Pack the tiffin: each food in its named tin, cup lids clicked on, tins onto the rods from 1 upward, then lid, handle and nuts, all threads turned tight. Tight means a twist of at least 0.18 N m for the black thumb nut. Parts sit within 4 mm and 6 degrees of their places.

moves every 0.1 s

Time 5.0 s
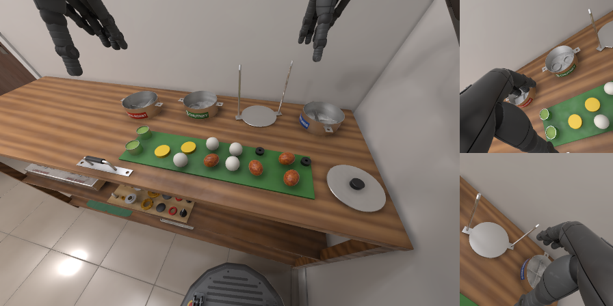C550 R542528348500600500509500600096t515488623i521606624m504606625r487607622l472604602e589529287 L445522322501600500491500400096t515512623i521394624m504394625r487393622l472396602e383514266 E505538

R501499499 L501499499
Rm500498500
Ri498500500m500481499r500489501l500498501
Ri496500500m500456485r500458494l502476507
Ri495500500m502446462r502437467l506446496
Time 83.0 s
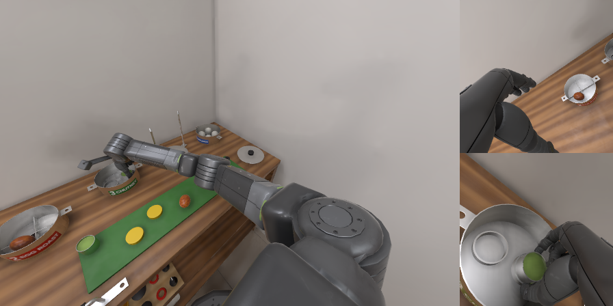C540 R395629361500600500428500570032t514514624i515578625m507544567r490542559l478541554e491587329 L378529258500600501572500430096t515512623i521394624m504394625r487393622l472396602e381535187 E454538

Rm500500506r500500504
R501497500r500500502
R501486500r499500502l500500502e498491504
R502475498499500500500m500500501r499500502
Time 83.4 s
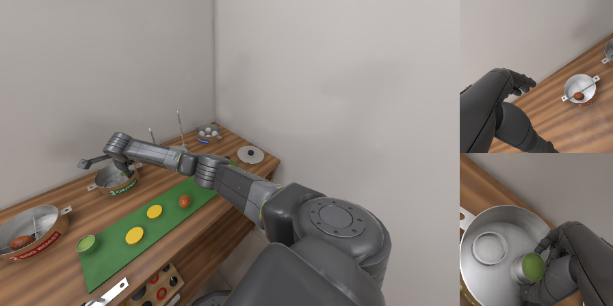C540 R395627361500600500428500570033t514513624i515579625m507544573r490542563l478541557e491586329 L378529258500600501572500430096t515512623i521394624m504394625r487393622l472396602e381535187 E454538

R503473492
R503478481r500499501l500499501
R504486463500498500500
R506492447500497499500r500499501
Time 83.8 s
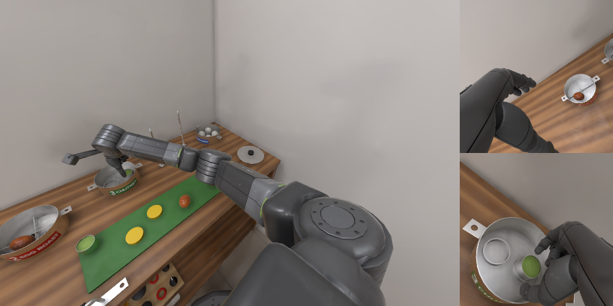C540 R396618352500600500428500569033t514513624i515579625m507543574r490541565l478540559e492584331 L378529258500600501572500430096t515512623i521394624m504394625r487393622l472396602e381535187 E454538

R507495437500496499500l501499501
R507495433500496500500
R507496431500495500500e493509490
R507496430499495499500e489507488
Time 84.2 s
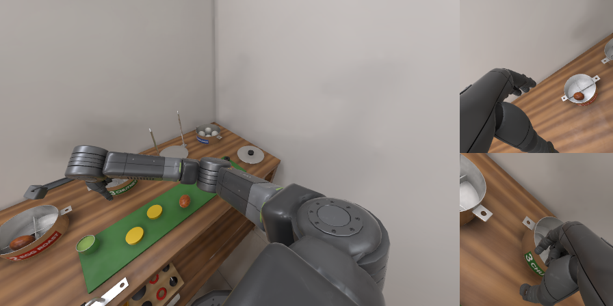C540 R398616324500600500424500564033t514513624i515579625m507543574r490540566l479539560e491590328 L378529258500600501572500430096t515512623i521394624m504394625r487393622l472396602e381535187 E454538

R507496432499496499500e485507484
R506497434499496499500e483507480
R505498447500497500500e485505482
R505501461500498500500
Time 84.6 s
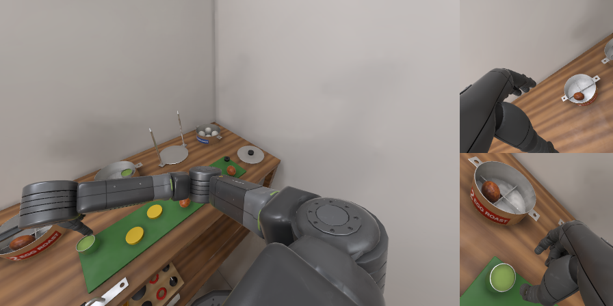C540 R400615298500600500420500560033t514513624i515579625m507543574r490540566l479539560e485593321 L378529258500600501572500430096t515512623i521394624m504394625r487393622l472396602e381535188 E454538

R504508478
R502513492
R501510499
R501503500
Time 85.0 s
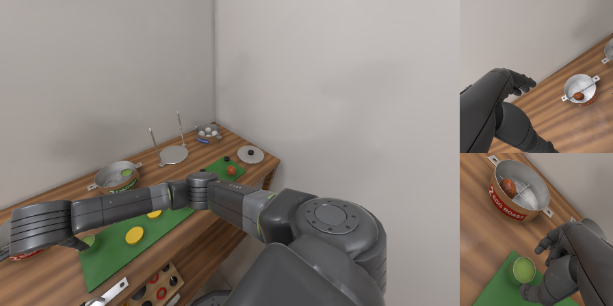C540 R401619292501600500420501560033t514513624i515579625m507543574r490540566l479539560e485595318 L378529258500600501572500430096t515512623i521394624m504394625r487393622l472396602e381535188 E454538

hold
hold
R501508500t500498500i500503500
R501518500
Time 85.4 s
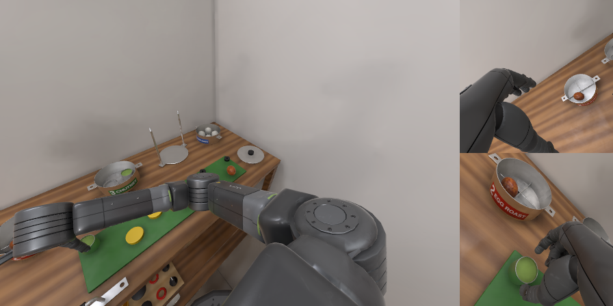C540 R401622292501600500420501560035t514512624i515581625m507543574r490540566l479539560e485596318 L378529258500600501572500430096t515512623i521394624m504394625r487393622l472396602e381535188 E454538

R501521501
R501516501500499501500t501499500
R502509500
hold
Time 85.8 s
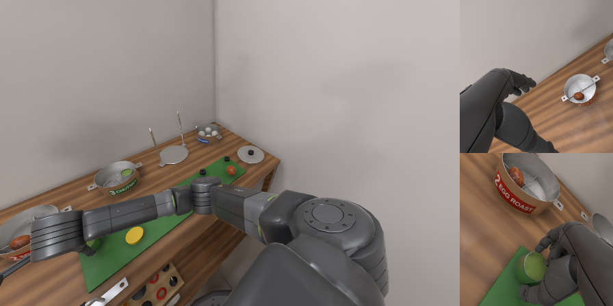C540 R401628292500600500419500559036t515511624i515582625m507543574r490540566l479539560e487600317 L378529258500600501572500430096t515512623i521394624m504394625r487393622l472396602e381535188 E454538

R501499500
hold
Rt500503500i500497500
Rt500505500i500495500
Ri500495500
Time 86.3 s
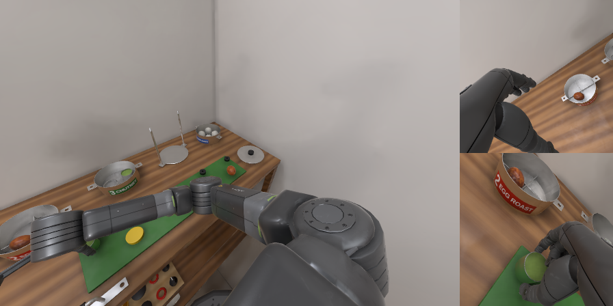C540 R401628292500600500419500559031t515515624i515578625m507543574r490540566l479539560e487600317 L378529258500600501572500430096t515512623i521394624m504394625r487393622l472396602e381535188 E454538

Rt500504500i500495500
Rt500504500i500495500
Rt500504500i500495500
Rt500504500i501495500
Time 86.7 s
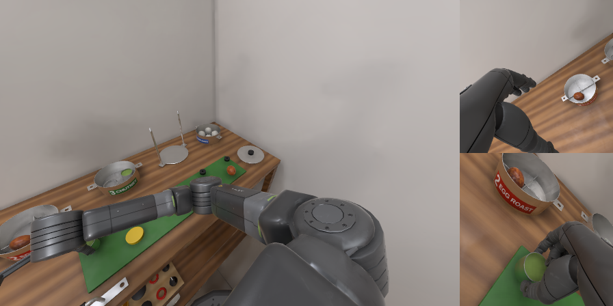C540 R401628292500600500419500559026t515518625i515574625m507543574r490540566l479539560e487600317 L378529258500600501572500430096t515512623i521394624m504394625r487393622l472396602e381535188 E454538

Rt500502500i501497500
R502497500t500505499i501495499m500500497r500500498l500500498
R502489500r500500497l501500497
R501481501t500507499i500493499m500500497
